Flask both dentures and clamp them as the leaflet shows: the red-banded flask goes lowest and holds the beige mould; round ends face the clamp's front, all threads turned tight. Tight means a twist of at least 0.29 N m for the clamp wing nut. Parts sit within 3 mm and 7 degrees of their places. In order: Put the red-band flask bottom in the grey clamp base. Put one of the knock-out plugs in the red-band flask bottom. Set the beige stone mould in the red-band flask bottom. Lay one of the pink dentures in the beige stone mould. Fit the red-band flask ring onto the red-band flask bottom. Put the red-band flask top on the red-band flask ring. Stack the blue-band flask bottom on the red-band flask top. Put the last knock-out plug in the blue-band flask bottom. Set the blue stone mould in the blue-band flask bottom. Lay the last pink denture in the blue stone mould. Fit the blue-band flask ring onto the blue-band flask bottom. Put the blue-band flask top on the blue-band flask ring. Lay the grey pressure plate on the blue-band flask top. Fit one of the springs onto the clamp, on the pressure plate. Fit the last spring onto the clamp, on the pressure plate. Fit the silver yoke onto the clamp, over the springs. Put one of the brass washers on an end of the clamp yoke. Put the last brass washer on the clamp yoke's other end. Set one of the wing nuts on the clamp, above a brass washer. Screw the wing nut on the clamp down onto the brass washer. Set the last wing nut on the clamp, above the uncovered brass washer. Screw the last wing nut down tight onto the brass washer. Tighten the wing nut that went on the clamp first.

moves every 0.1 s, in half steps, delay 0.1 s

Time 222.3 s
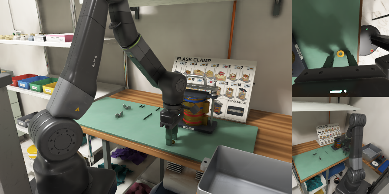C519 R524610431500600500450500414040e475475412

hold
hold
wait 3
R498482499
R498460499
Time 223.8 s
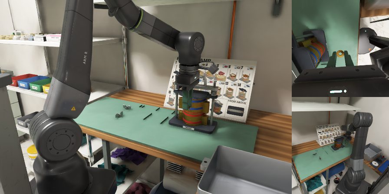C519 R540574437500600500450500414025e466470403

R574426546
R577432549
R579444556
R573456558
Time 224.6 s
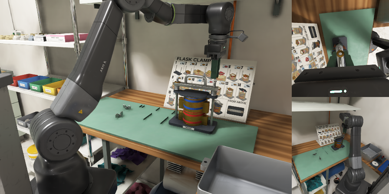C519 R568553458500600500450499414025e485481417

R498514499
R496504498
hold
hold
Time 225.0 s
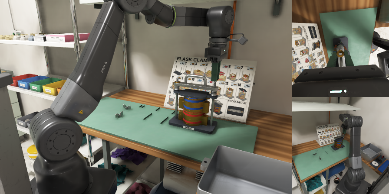C519 R568556458500600500450500414025e486482418

hold
hold
hold
R497498497
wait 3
R498500499
R498506499
R498510499
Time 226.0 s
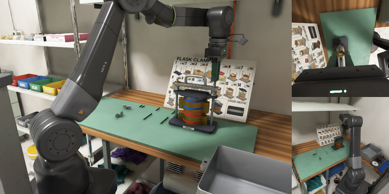C519 R568556458500600500450500414025e486482418

R496510498
R496508498
R496508498
R498510499
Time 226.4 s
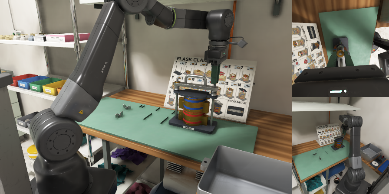C519 R568559458500600500450500414025e486482418

R498510499
R497510497
R496508498
R498508499
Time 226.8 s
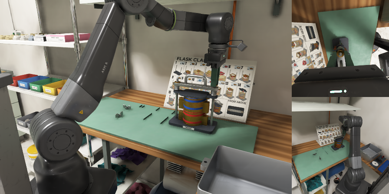C519 R568562458500600500450500414025e487483418

R498510499
hold
R496502498
hold
hold
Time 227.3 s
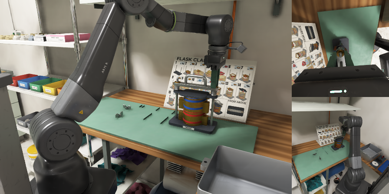C519 R568563458500600500450500414025e487483419

R498498499
hold
hold
hold
R496498498500500500510
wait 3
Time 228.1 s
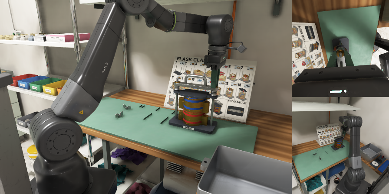C519 R568563458500600500450500414025e487483419

hold
hold
R498492499
R496478498
R493458497
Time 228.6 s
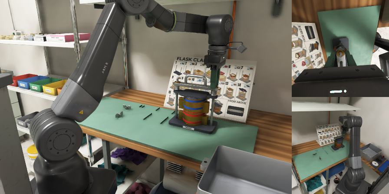C519 R568563458500600500450499414035e487483419

R483434495501496498500
R464432492501494498500
R439456490500490500500
R418484490499484502500
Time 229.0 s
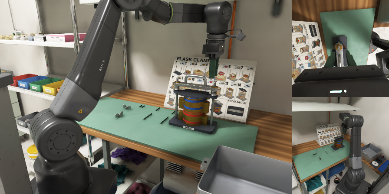C519 R565551457501600500452500412035e482479416

R399502493500478500500
R387510497500474500500
R383518502500472500500
R387524507500470500500
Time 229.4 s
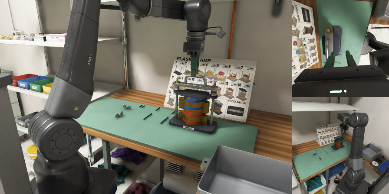C519 R544550456500600500466500406035e467471408

R390532515499466502500
R391536522499464502500
R395542528500462500500
R399546534502460501500
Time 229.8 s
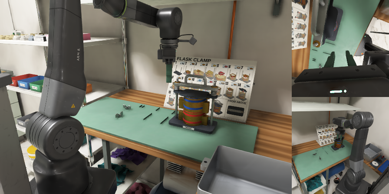C519 R520557459500600500491500400035e454467402

R404550538501460503500
R407554542499460502500
R410558545500458500500
R415560549502456501500
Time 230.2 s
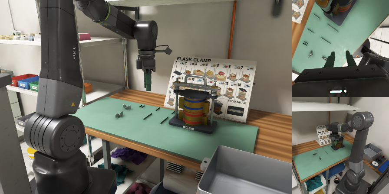C519 R499568467500600500521499402035e448466403

R418562553501456503500
R421564556499458502500
R424566558502458501500
R432566556502458501500
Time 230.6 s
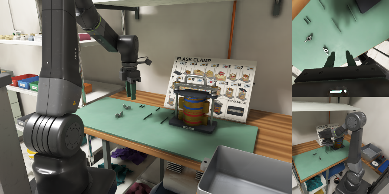C519 R483580477500600499548499412035e446468413

R439560553502462501500
R452550543502468501500
R472534527502478501500
R487520512500486500500
